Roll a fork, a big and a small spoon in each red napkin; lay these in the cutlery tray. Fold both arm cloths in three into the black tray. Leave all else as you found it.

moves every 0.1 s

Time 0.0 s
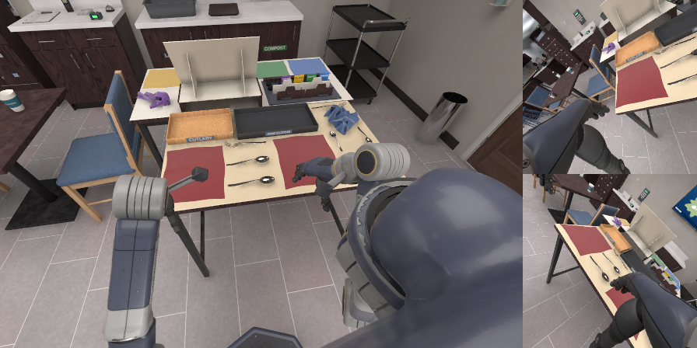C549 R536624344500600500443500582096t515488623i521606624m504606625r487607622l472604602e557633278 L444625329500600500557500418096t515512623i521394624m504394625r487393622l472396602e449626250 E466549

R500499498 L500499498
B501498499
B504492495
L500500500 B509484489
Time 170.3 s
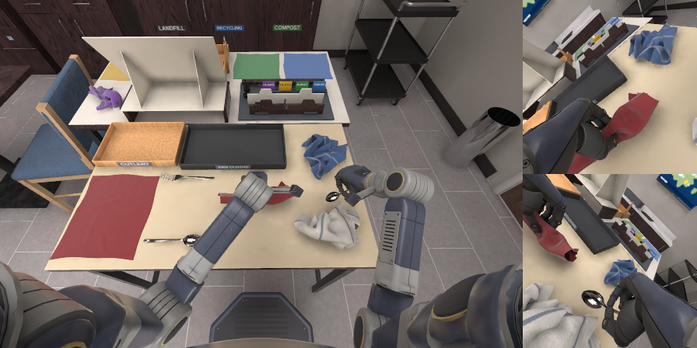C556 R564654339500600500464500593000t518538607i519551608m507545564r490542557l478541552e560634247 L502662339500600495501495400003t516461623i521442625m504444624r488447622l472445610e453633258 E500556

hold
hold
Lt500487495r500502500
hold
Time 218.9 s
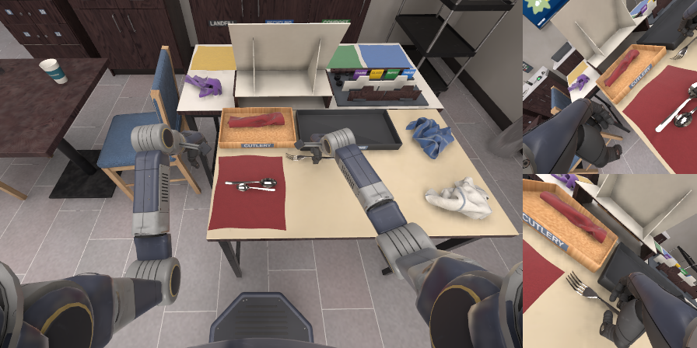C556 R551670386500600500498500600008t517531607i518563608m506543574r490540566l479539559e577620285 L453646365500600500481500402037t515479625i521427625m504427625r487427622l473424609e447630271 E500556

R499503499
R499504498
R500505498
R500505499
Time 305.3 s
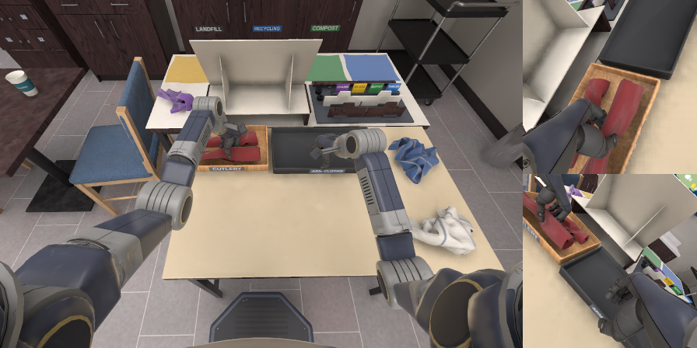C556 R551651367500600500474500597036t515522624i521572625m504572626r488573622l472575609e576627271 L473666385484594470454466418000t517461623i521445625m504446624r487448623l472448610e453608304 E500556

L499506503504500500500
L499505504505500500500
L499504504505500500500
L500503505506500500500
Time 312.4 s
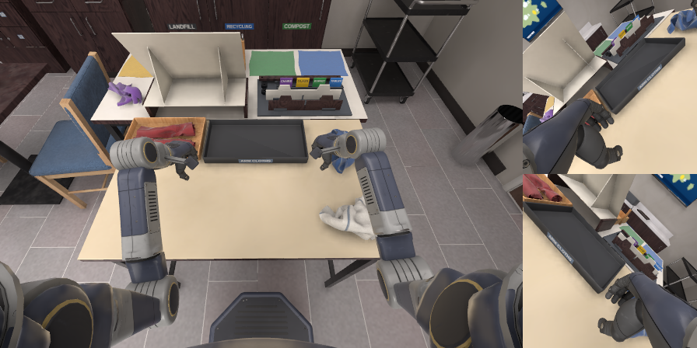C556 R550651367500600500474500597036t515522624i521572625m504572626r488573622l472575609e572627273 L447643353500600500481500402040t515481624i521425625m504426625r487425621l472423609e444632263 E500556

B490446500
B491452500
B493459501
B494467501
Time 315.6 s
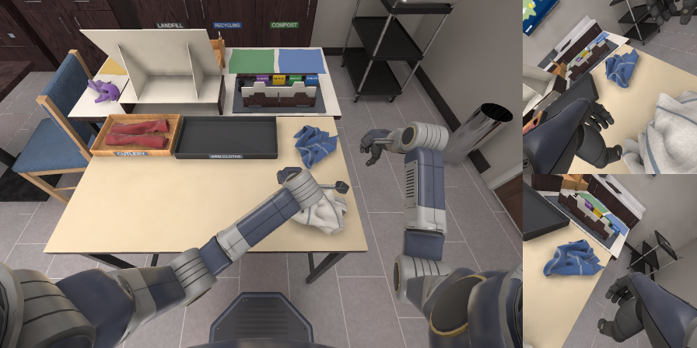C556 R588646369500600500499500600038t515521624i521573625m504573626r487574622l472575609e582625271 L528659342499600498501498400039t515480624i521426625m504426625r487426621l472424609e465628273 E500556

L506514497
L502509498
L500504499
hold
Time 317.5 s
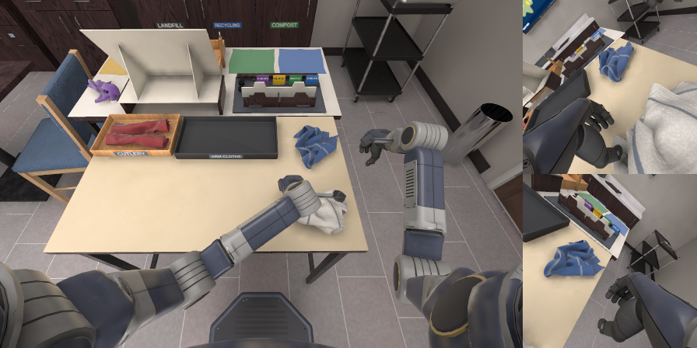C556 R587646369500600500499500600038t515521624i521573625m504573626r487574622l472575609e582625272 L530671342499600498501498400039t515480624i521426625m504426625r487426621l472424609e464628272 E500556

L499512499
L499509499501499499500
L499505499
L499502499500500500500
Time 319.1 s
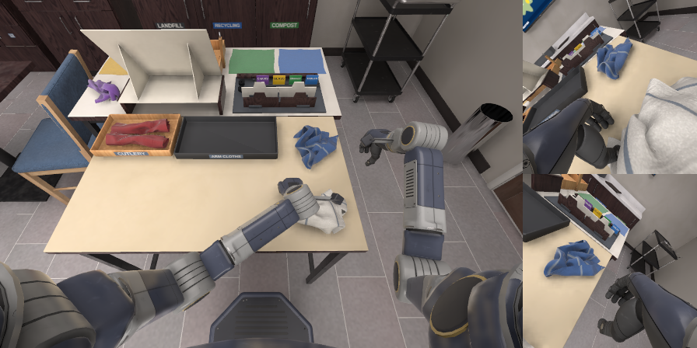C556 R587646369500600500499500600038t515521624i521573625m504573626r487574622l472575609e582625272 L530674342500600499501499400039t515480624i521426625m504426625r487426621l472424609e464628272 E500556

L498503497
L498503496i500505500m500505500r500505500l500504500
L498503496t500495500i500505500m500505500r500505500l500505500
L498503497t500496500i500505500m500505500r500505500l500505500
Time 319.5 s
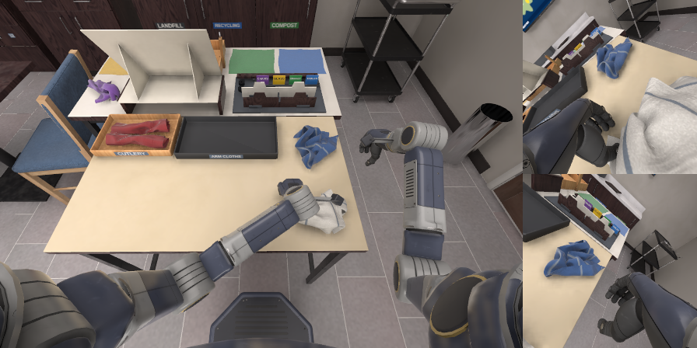C556 R587646369500600500499500600038t515521624i521573625m504573626r487574622l472575609e582625272 L530674342500600499501499400029t515476624i521433626m504433626r487432621l472429609e464629271 E500556

L498503497t500496500i500505500m500505500r500505500l500505500
L498503496t500495500i500505500m500505500r500505500l500505500
L499503496t500495500i500506500m500505500r500505500l500506500
L499503496500500500500t500495500i500506500m500506500r500505500l500506500
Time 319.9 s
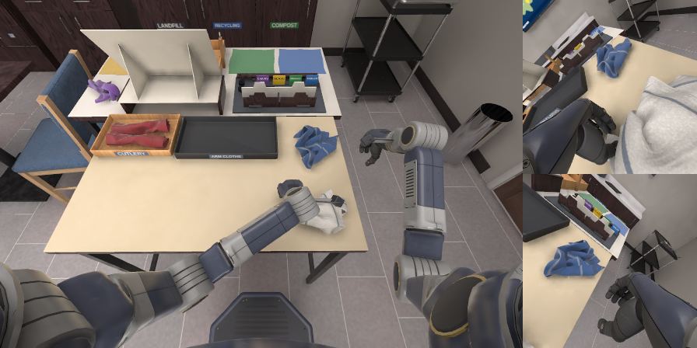C556 R588646369500600500499500600038t515521624i521573625m504573626r487574622l472575609e582625272 L530674341500600498501498400018t515472624i521439626m504439626r487439621l472436609e464629271 E500556

Lt500495500i500506500m500506500r500505500l500506500
L498503497t500495500i500506500m500506500r500505500l500506500
L498503496t500495500i500506500m500506500r500505500l500506500
L498503496t500494500i500506499m500506500r500505500l500506500
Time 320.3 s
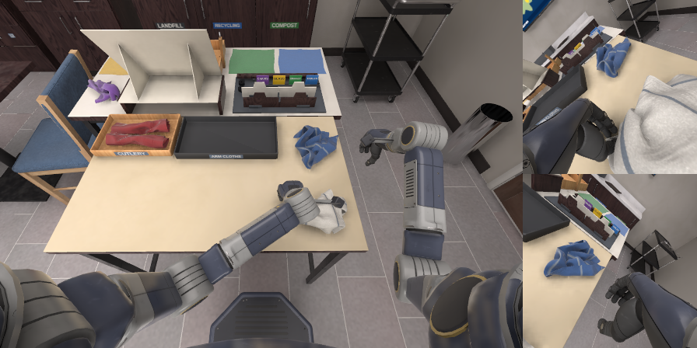C556 R588646369500600500499500600038t515521624i521573625m504573626r487574622l472575609e582625272 L530674339500600498501498400006t515468625i521447626m504447626r487445622l472444610e463629270 E500556

L498503497t500494500i500507499m500506500r500505500l500506500
L498504497t500494500r500505500l501505500
L499504496t500493499m500503499r500505500
L499504496499500501500t500492498i499503499m500503499
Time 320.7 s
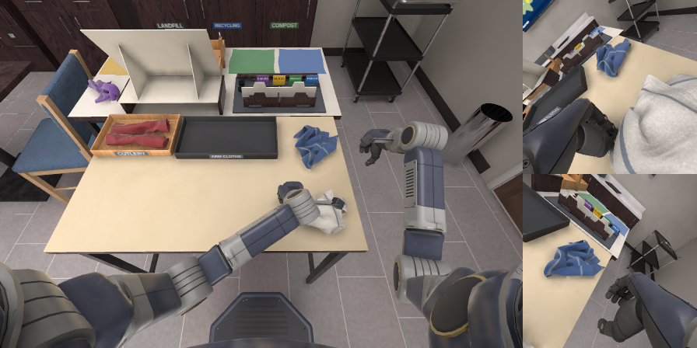C556 R588646369500600500499500600038t515521624i521573625m504573626r487574622l472575609e582625272 L530674339501600498501498400000t515464625i521451625m504451626r487452622l473450610e463629270 E500556

L498504496t501487496i499507498m500505498
L498504495t502483494i499509496m501506497
L498504495
hold
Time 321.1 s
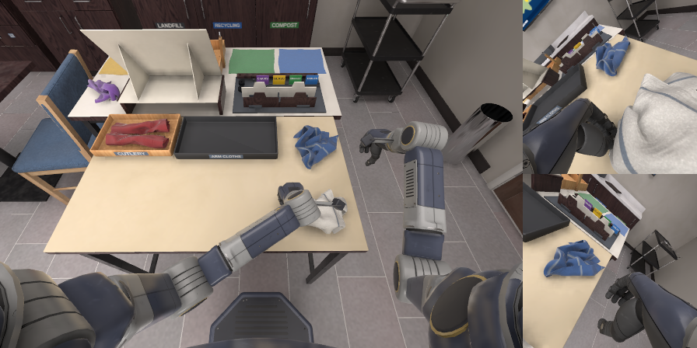C556 R588646369500600500499500600038t515521624i521573625m504573626r487574622l472575609e582625272 L530674338500600498501498400000t516461624i522451625m504452626r487453622l473451610e463629270 E500556

L499503496m500506497
hold
hold
hold
L498499498t501483494i498510496
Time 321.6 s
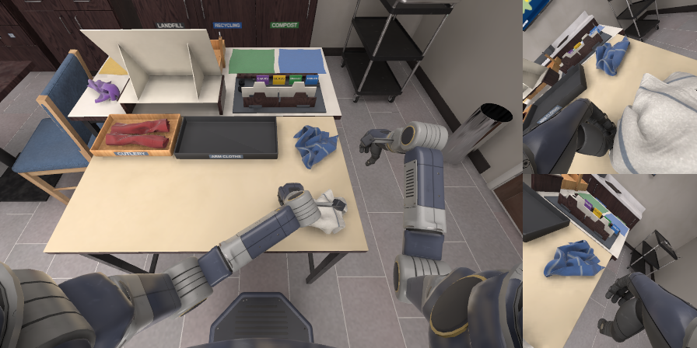C556 R588646369500600500499500600038t515521624i521573625m504573626r487574622l472575609e582625272 L530674337500600498501498400000t515461624i522451625m504452626r487453622l473451610e463629269 E500556

L498495498501500500500i498511496
L498489499t502482493
L498484499502500499500
L496479499502500499500m501506497
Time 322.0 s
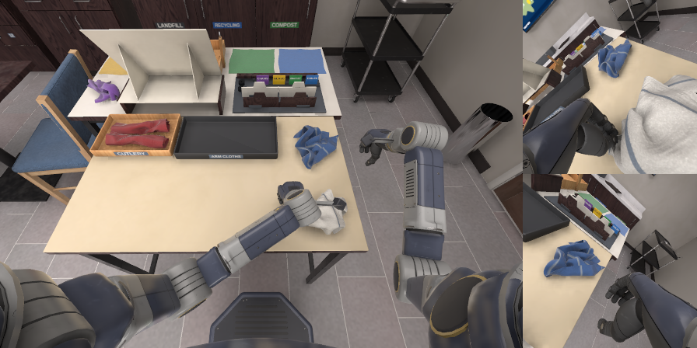C556 R587646369500600500499500600038t515521624i521573625m504573626r487574622l472575609e582625272 L529670337500600499501499400000t515461624i521452625m504453626r487453622l473451610e463630269 E500556

L494477499502501500500
L491474499503501500500
L489471499504500500500
L488471499505500500500
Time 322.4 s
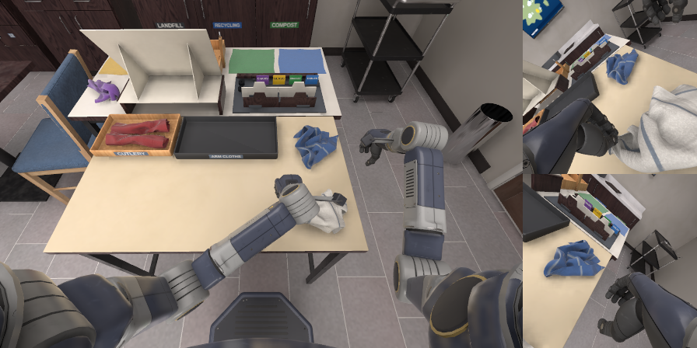C556 R587646369500600500499500600038t515521624i521573625m504573626r487574622l472575609e582625272 L526659337501600504501504400000t515461624i521452625m504453626r487453622l473451610e461630268 E500556

L489474499505500500500
L491481499
L494488499502500501500t502482493
L497494499
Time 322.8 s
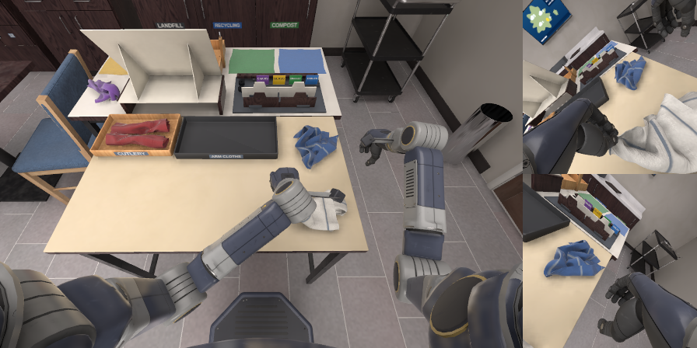C556 R588646369500600500499500600038t515521624i521573625m504573626r487574622l472575609e582625272 L522651337500600509501509400000t515461624i521452625m504453626r487453622l473451610e460631267 E500556

hold
hold
hold
hold
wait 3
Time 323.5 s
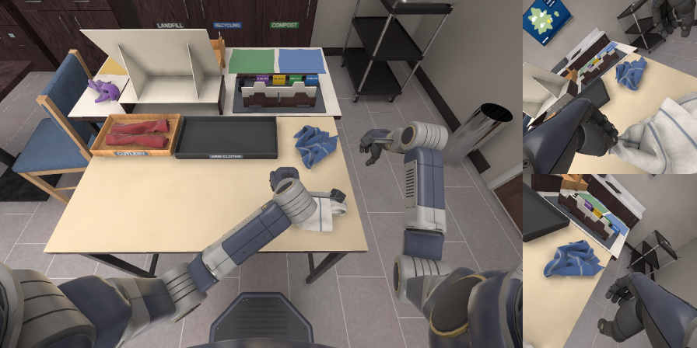C556 R588646369500600500499500600038t515521624i521573625m504573626r487574622l472575609e582625272 L522650337500600509501509400000t515461624i521452625m504453626r487453622l473451610e460631267 E500556

L498498499
L496494499502500499500
L494488500504501499500
L489477500506502500500
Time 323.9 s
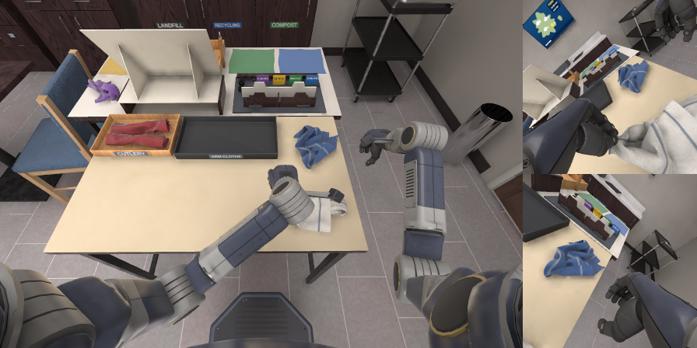C556 R587646369500600500499500600038t515521624i521573625m504573626r487574622l472575609e582625272 L521646338501599513500513401000t514461624i521452625m504453626r487453622l473451610e459631266 E500556

L485467500509502500500
L483462500511502499500
L481460500512502499500
L481458500512503500500
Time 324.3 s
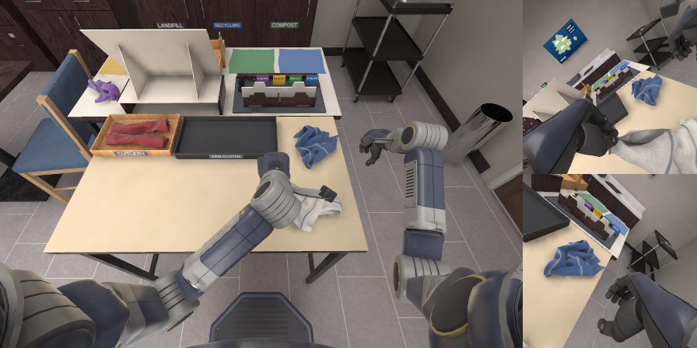C556 R588646369500600500499500600038t515521624i521573625m504573626r487574622l472575609e582625272 L513629339502596529497529404000t514461624i520453624m505453626r487453622l473451610e457632263 E500556

L481458501512503500500
L479459502512503499500
L477460501512504499500
L475461501512504499500
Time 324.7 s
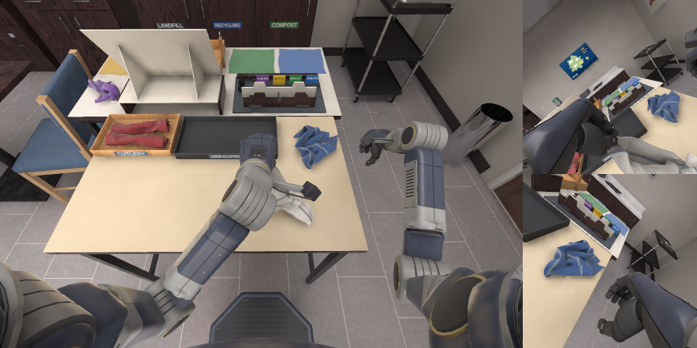C556 R588646369500600500499500600038t515521624i521573625m504573626r487574622l472575609e582625272 L505611340505589545492546411000t514461624i520453624m505453626r487453622l473451610e454632261 E500556

L474463502513504498500
L474463502513505498500
L473463502513505498500
L473463503513505497500
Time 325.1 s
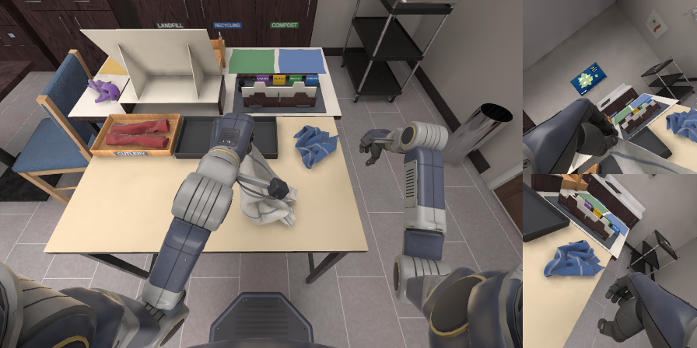C556 R588646369500600500499500600038t515521624i521573625m504573626r487574622l472575609e582625272 L495597342511580559488560421000t514461624i520453624m505453626r487453622l473451610e451633257 E500556

L473464503512505497500
L475466502512504498500
L477469501511504498500
L483477501508503499500
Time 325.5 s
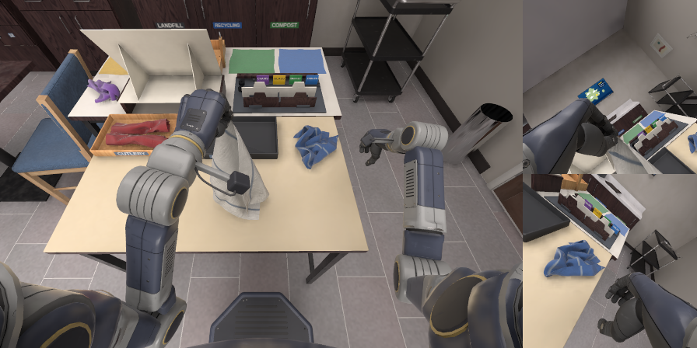C556 R588646369500600500499500600038t515521624i521573625m504573626r487574622l472575609e582625272 L484580344518567572485574435000t514461624i520454624m505453626r487453622l473451610e450633257 E500556

L489485501506502499500
L495493500
hold
hold
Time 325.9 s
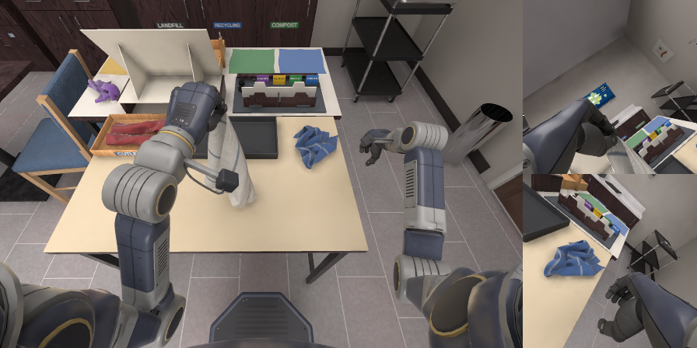C556 R588646369500600500499500600038t515521624i521573625m504573626r487574622l472575609e582625272 L482578344519564574484577438000t514461624i520454624m505453626r487453622l473451610e450633257 E500556

hold
hold
hold
hold
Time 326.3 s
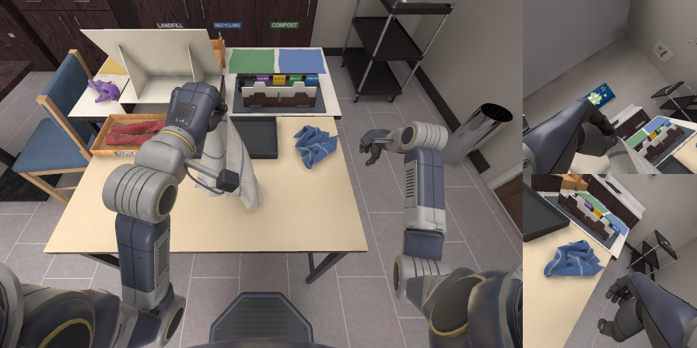C556 R588646369500600500499500600038t515521624i521573625m504573626r487574622l472575609e582625272 L482578344519564574484577438000t514461624i520454624m505453626r487453622l473451610e450633257 E500556

L500500498
hold
hold
hold
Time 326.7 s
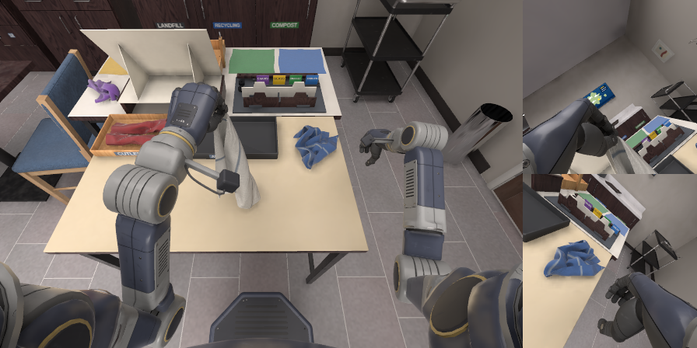C556 R588646369500600500499500600038t515521624i521573625m504573626r487574622l472575609e582625272 L482578344519564574484577438000t514461624i520454624m505453626r487453622l473451610e450633257 E500556

L499500499
hold
hold
hold
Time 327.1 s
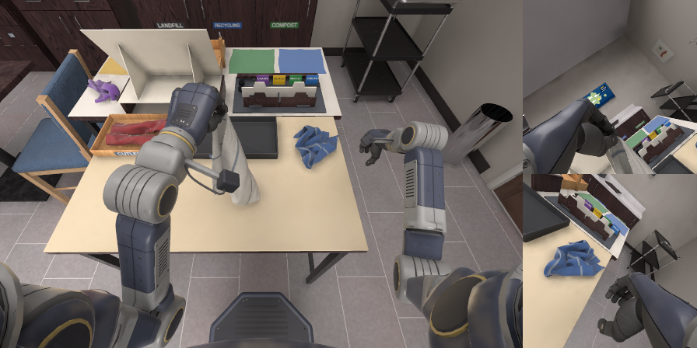C556 R588646369500600500499500600038t515521624i521573625m504573626r487574622l472575609e582625272 L482578344519564574484577438000t514461624i520454624m505453626r487453622l473451610e450633257 E500556

hold
hold
hold
hold
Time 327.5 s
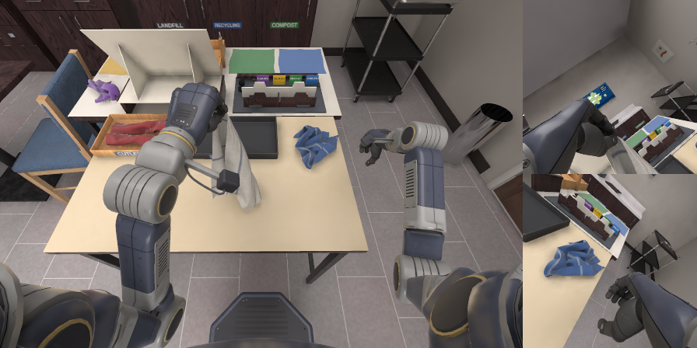C556 R588646369500600500499500600038t515521624i521573625m504573626r487574622l472575609e582625272 L482578344519564574484577438000t514461624i520454624m505453626r487453622l473451610e450633257 E500556

hold
hold
hold
hold
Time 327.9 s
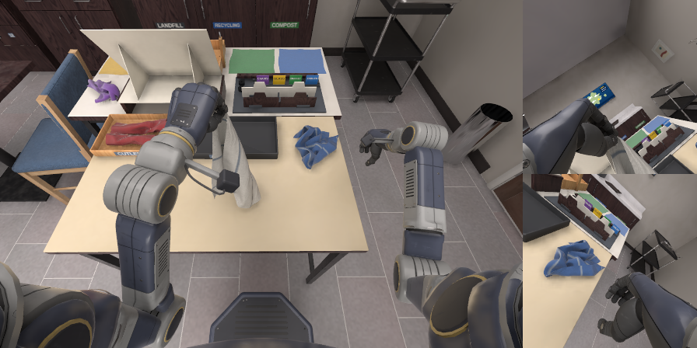C556 R588646369500600500499500600038t515521624i521573625m504573626r487574622l472575609e582625272 L482578344519564574484577438000t514461624i520454624m505453626r487453622l473451610e450633257 E500556

hold
hold
hold
hold
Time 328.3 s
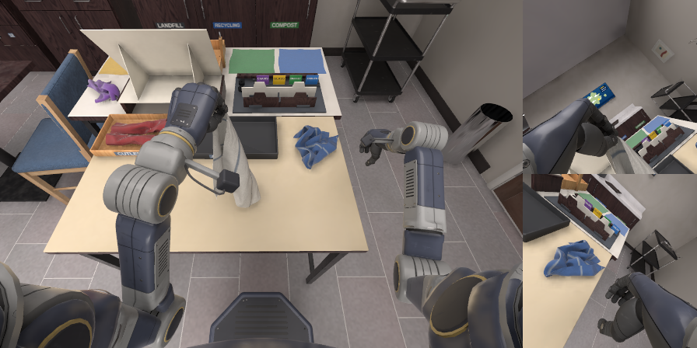C556 R588646369500600500499500600038t515521624i521573625m504573626r487574622l472575609e582625272 L482578344519564574484577438000t514461624i520454624m505453626r487453622l473451610e450633257 E500556

hold
hold
hold
hold
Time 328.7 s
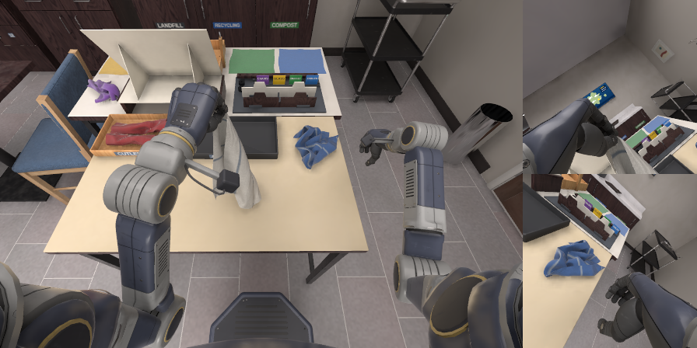C556 R588646369500600500499500600038t515521624i521573625m504573626r487574622l472575609e582625272 L482578344519564574484577438000t514461624i520454624m505453626r487453622l473451610e450633257 E500556

hold
hold
hold
hold
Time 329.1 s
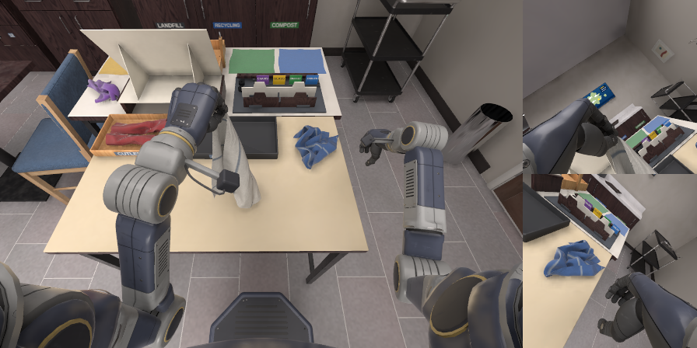C556 R588646369500600500499500600038t515521624i521573625m504573626r487574622l472575609e582625272 L482578344519564574484577438000t514461624i520454624m505453626r487453622l473451610e450633257 E500556

hold
hold
hold
hold
hold
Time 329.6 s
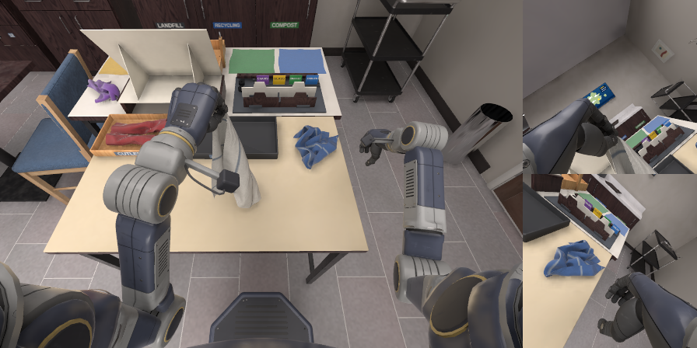C556 R588646369500600500499500600038t515521624i521573625m504573626r487574622l472575609e582625272 L482578344519564574484577438000t514461624i520454624m505453626r487453622l473451610e450633257 E500556

hold
hold
hold
R496497496502498500500t500499500i500501500m500501499r500501500l500501500 L499497500
R491495493504496500500t500497500i500502500m500503499r500503500l500503500 L499494502501501500500
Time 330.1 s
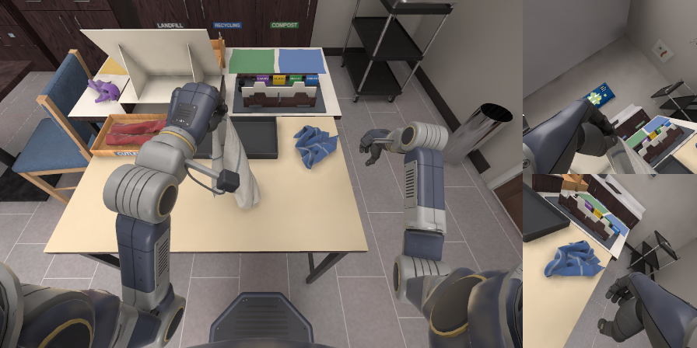C556 R587646368500600501498499600038t515521624i521574625m504573625r487574622l472576609e582625271 L482578345519564574484577438000t514461624i520454624m505453626r487453622l473451610e450633258 E500556

R483492488507494501500r500502500e493508484 L499489506501502500500
R476489483509491502500t500496500i500503500m500503500r500503500l501503500 L499485509501502500500
R473487480510489502500 L498483511501502500500
R471487479511488502500t500497500i500503500m500503500r500503500l500503500 L498482512501503499500
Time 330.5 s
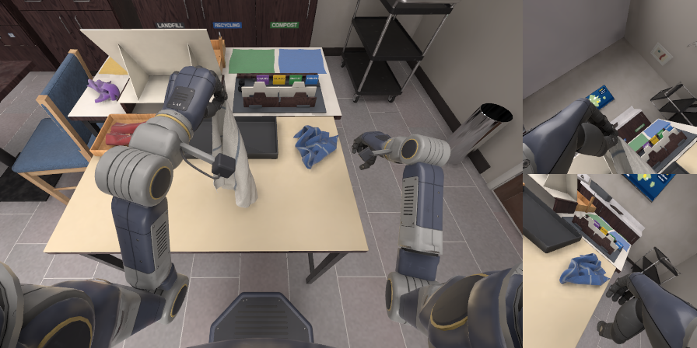C556 R578642362497599513486486598045t515517624i521577625m504577625r487577622l473579609e577629262 L482572349522563574482577439000t514461624i520454624m505453626r487453622l473451610e451631268 E500556

R470487479512488502500 L499481512502503499500
R470487479512488502500t501497500i500503500m500503500r500503500l500503500 L499481511502503500500
R471487479512489503500 L499482511502503500500
R472487479511489504500t500497500i500503500m500503500r500503500l500503500 L499483510501503499500
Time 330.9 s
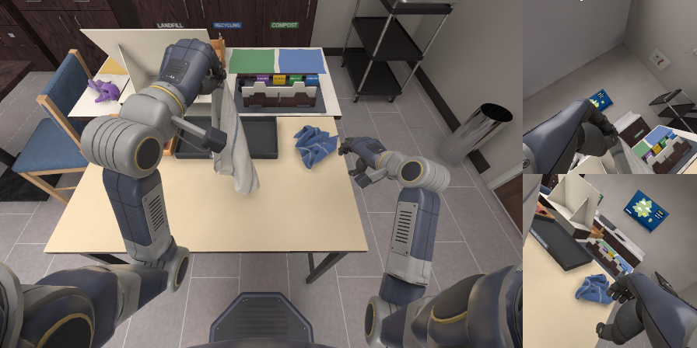C556 R565636354490595530470468590051t515514624i521580625m504580625r487580622l472583609e565633251 L482564354525562575480579442000t514461624i520454624m505453626r487453622l473451610e451626280 E500556

R473487480511488505500t500498500 L499485509501503499500
R473488481511488506500t500497500i500503500m500502500r500503500l500502500 L499486508502503500500
R473488481511489507500t500498500i500502500 L499487508502502500500
R474488481510489507500t500498500i500502500m500502500r500502500l500502500 L499487508502502499500
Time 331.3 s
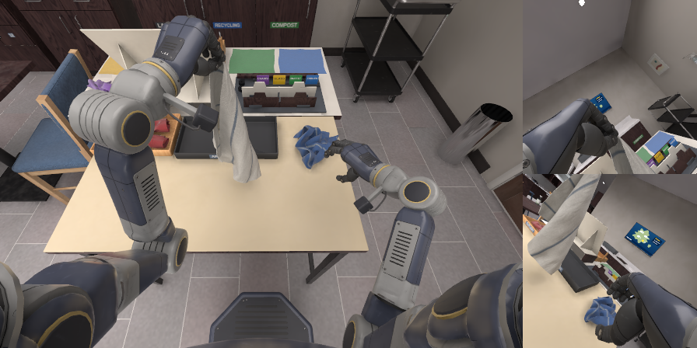C556 R553630347476587543459451577057t515511624i521583625m504582625r487583622l472585609e553634243 L482558359529560575478580444000t513461624i520454624m505453626r487453622l473451610e450622287 E500556

R474489482510488507500 L499487507502503499500
R473489482511488507500t500498500i500502500m500502500r500502500l500502500 L500487507502503499500
R475489483510490506500 L500487507
R478490484509491506500m500502500 L499488506501502499500
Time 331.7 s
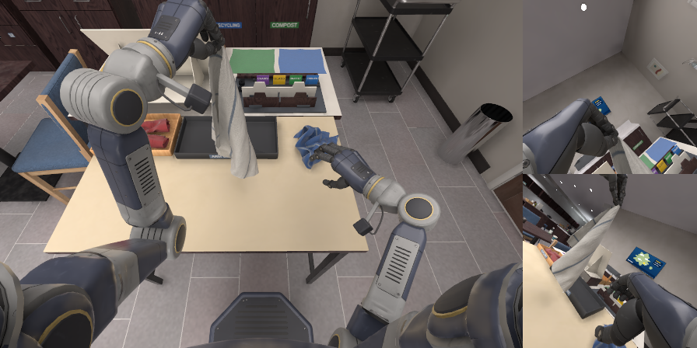C556 R542625340461578550453437562060t515509624i521584625m504584625r487585622l472588609e544632238 L482553362532558575477581447000t513461624i520454624m505453626r487453622l473451610e449618293 E500556

R484493488507493505500t500499500 L499491504
R490496493504495503500 L500495502501501500500
R495498496
hold
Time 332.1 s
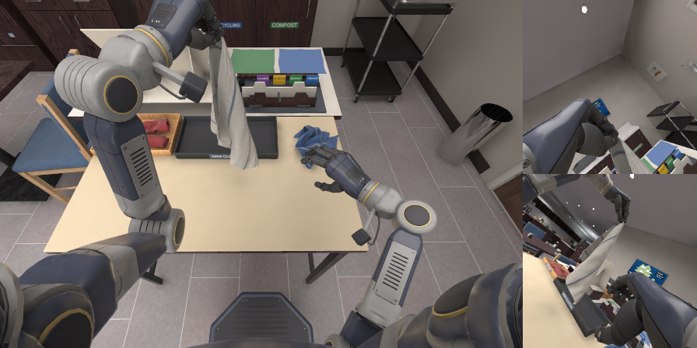C556 R536623336452571552452429552062t515508624i521585625m504586625r487586622l472588609e541631236 L482550364534557575476582448000t513461624i520454624m505453626r487453622l473451610e449617295 E500556

L500499499
hold
hold
hold
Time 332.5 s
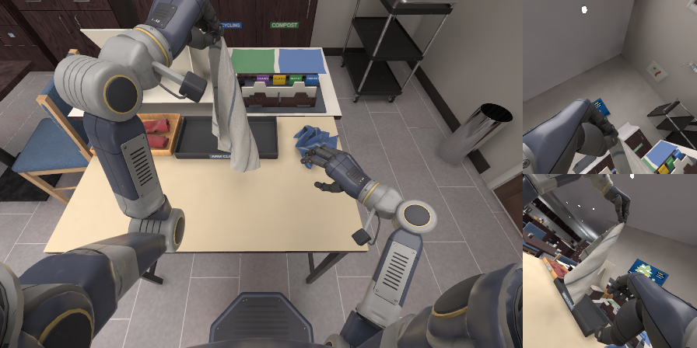C556 R536622336452571552452429552062t515508624i521585625m504586625r487586622l472588609e541631236 L482550364534557575476582448000t513461624i520454624m505453626r487453622l473451610e449617295 E500556

hold
R501500499
hold
hold
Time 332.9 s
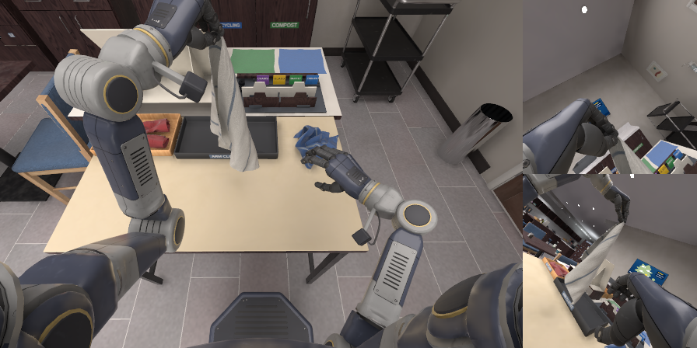C556 R536623336452571552452430552062t515508624i521585625m504586625r487586622l472588609e541631236 L482550364534557575476582448000t513461624i520454624m505453626r487453622l473451610e449617295 E500556

hold
hold
hold
hold
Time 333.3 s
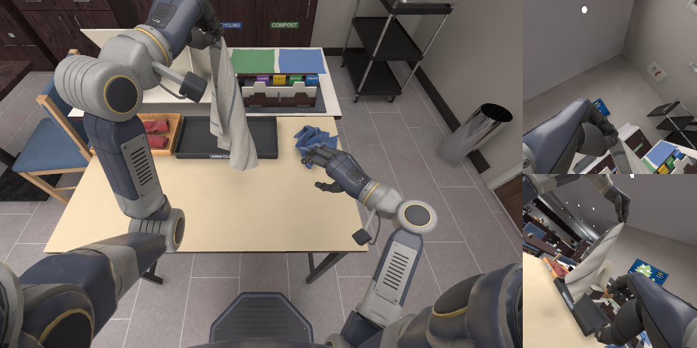C556 R536623336452571552452430552062t515508624i521585625m504586625r487586622l472588609e541631236 L482550364534557575476582448000t513461624i520454624m505453626r487453622l473451610e449617295 E500556

hold
hold
hold
hold
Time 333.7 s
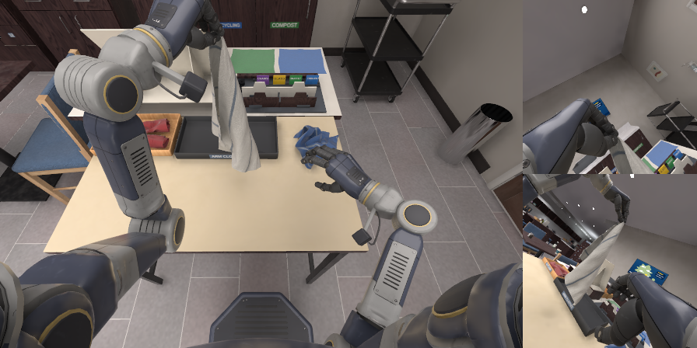C556 R536623336452571552452430552062t515508624i521585625m504586625r487586622l472588609e541631236 L482550364534557575476582448000t513461624i520454624m505453626r487453622l473451610e449617295 E500556

hold
hold
hold
hold
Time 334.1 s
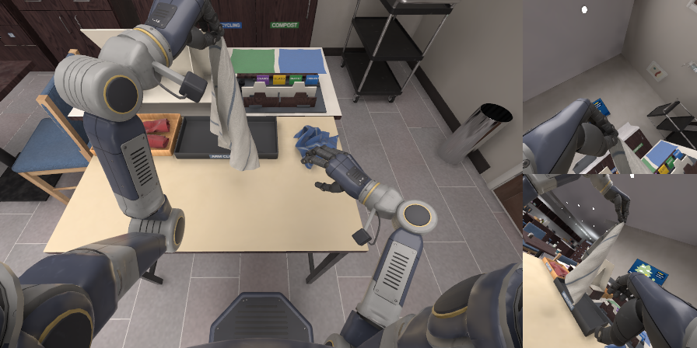C556 R536623336452571552452430552062t515508624i521585625m504586625r487586622l472588609e541631236 L482550364534557575476582448000t513461624i520454624m505453626r487453622l473451610e449617295 E500556

hold
hold
hold
hold
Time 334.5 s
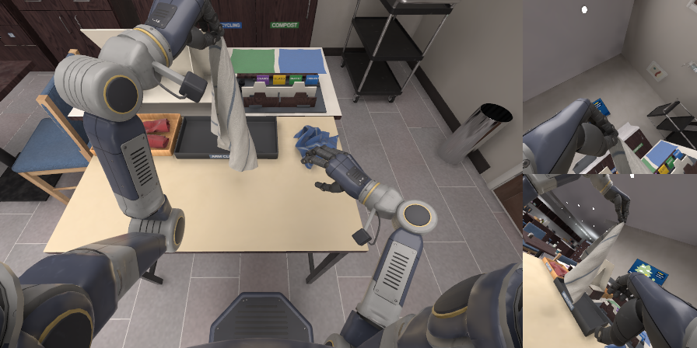C556 R536623336452571552452430552062t515508624i521585625m504586625r487586622l472588609e541631236 L482550364534557575476582448000t513461624i520454624m505453626r487453622l473451610e449617295 E500556

hold
hold
hold
hold
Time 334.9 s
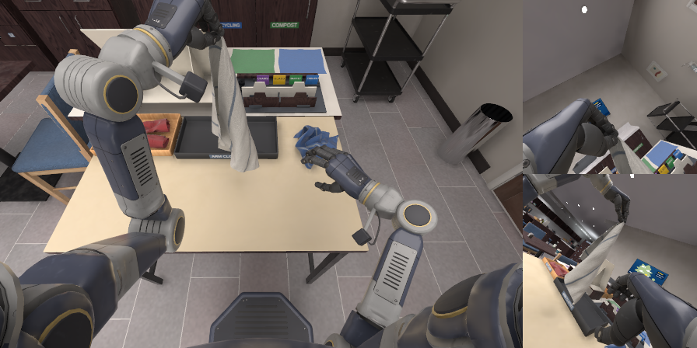C556 R536623336452571552452430552062t515508624i521585625m504586625r487586622l472588609e541631236 L482550364534557575476582448000t513461624i520454624m505453626r487453622l473451610e449617295 E500556

hold
hold
hold
hold
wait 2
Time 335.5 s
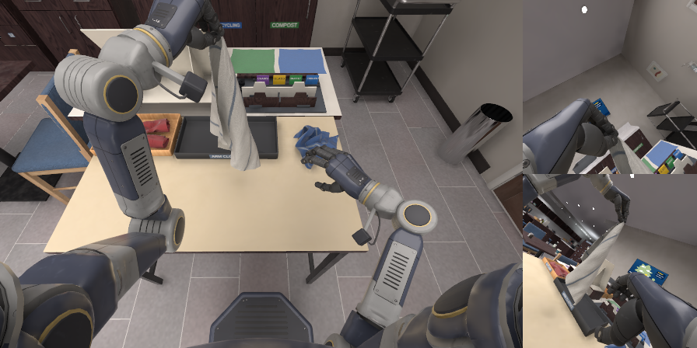C556 R536623336452571552452430552062t515508624i521585625m504586625r487586622l472588609e541631236 L482550364534557575476582448000t513461624i520454624m505453626r487453622l473451610e449617295 E500556

hold
hold
hold
hold
hold
